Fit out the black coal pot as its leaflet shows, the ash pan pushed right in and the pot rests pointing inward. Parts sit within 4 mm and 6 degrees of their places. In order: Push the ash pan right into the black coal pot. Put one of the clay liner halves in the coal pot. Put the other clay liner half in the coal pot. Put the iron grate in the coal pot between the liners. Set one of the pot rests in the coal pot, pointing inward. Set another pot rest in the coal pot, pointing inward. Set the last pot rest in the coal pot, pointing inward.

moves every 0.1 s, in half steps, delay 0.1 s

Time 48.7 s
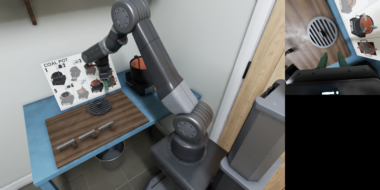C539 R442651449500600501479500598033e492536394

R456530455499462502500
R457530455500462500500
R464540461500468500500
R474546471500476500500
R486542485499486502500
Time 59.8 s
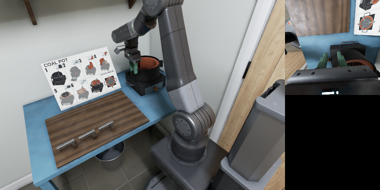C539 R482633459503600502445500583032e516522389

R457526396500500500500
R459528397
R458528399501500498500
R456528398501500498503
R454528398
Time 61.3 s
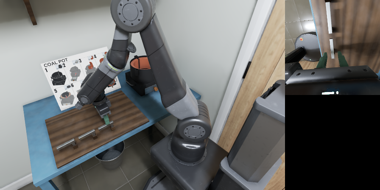C539 R451659389505600504445499584035e495525362

hold
R502498501
hold
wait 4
R503498503
hold
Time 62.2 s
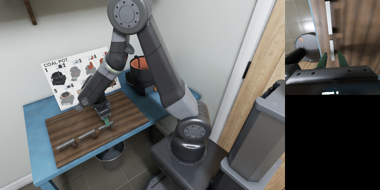C539 R451660389505600504445500583035e495526363

hold
hold
R502518501
R502534501
R502536501
R502526501
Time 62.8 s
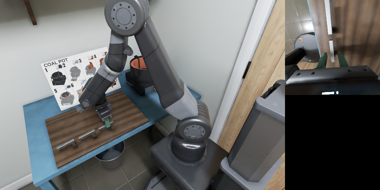C539 R451664389505600504445500583035e492528363

hold
R503502499
hold
R502500501500500500465
hold
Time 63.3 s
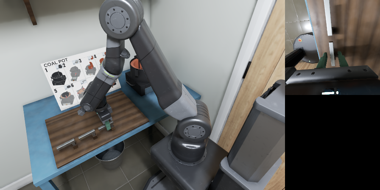C539 R451668389505600504445500584035e489529364

hold
hold
hold
hold
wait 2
R502478501
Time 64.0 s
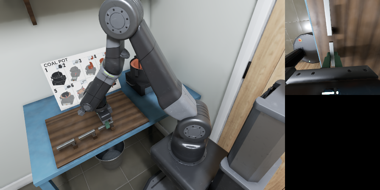C539 R451668389505600504445500584011e489529364

R503456503
R510436514500502500500
R522430530502504501500
R539438556502506501500
R549452576499510502500
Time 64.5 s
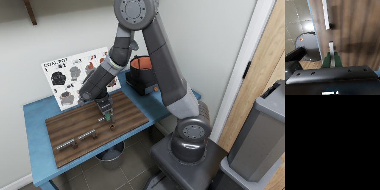C539 R454654394505600504447499585011e499524364

R555462586497512501500
R557464587500512500500
R557464587500512500500
R557462587500512500500
R559464587500512500500
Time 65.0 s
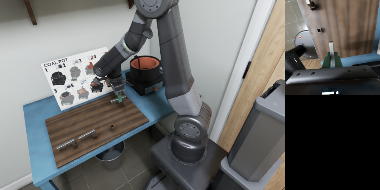C539 R470643419504600501457500590011e514519373

R556464589502510501500
R556464589502510501500
R555462586500512500500
R557464587500512500500
R557464587500512500500
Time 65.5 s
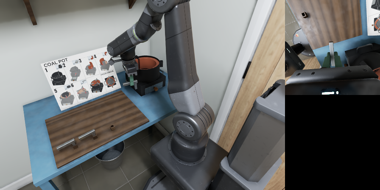C539 R484635440503600501466500594011e521518378

R557464587500512500500
R555464586500512500500
R555464586499512502500
R555464586501512503500
R557468587502512501500
